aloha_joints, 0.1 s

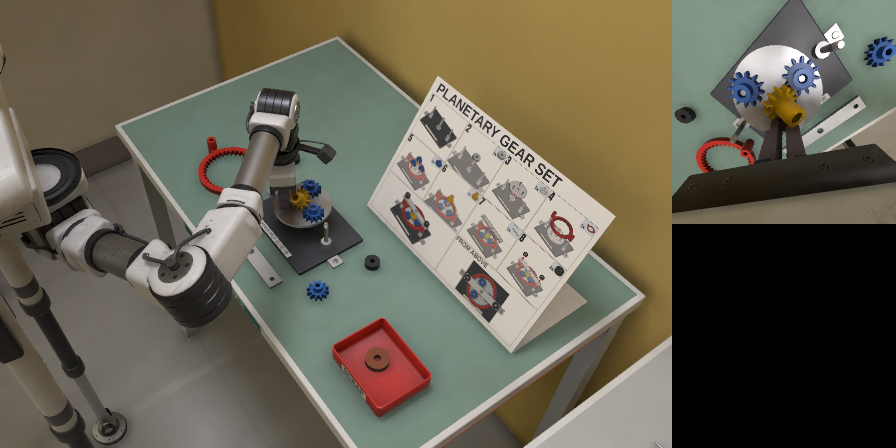R joints 70 106 -78 121 -70 92 74, 631 -45 941, 0 0 -100, -36 -93 0, 7. Torso joints 552. Base. Camera 311 -909 1932, 29 59 -76, 90 -44 0
[1.228, 1.859, -1.356, 2.115, -1.215, 1.598, 1.289, 0.06, 0.552, 0.000, 0.000, 0.000]

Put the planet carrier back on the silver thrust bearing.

[1.226, 1.845, -1.358, 2.121, -1.229, 1.602, 1.295, 0.00, 0.551, 0.000, 0.000, 0.000]
